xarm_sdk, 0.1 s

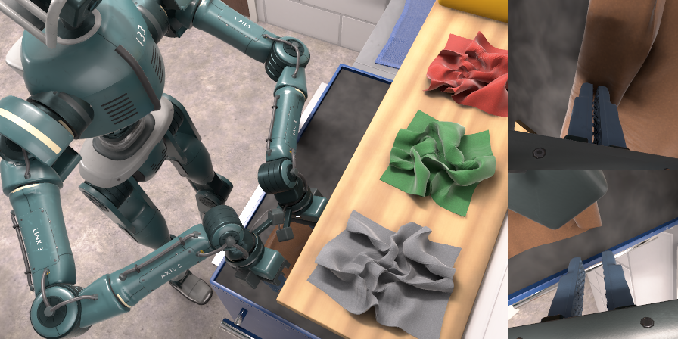R 547 -188 477, 47 -1 -88, 88 0 47, 19. L 570 -28 419, 51 1 -86, -86 0 -51, 4. Base. Camera 736 -403 1417, -34 39 -86, 86 49 -12
right.set_servo_cartesian([547.1, -188.2, 477.0, 152.1, 0.6, 89.8])
right.set_gripper_position(150)
left.set_servo_cartesian([570.1, -28.0, 418.6, -149.1, 0.4, -90.0])
left.set_gripper_position(28)
base.move(0.0, 0.0, 0.0)

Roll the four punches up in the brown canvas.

right.set_servo_cartesian([547.1, -188.2, 476.9, 152.2, 0.6, 89.8])
left.set_servo_cartesian([566.6, -28.1, 416.7, -149.2, 0.4, -90.0])
left.set_gripper_position(54)
base.move(-0.1, 0.0, 0.0)
